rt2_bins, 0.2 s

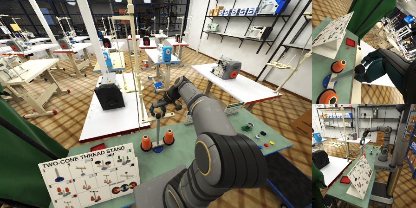R 388 -27 359, -1 -1 -100, 52 85 -1, 36, tips 13 15 104, 18 64 105, 3 64 105. Base. Camera 18 128 774, 72 -27 -64, -36 -93 0

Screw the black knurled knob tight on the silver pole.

0 128 127 128 128 128 203 140 128 128 128 128 128 128 128 128 128 128 128 128
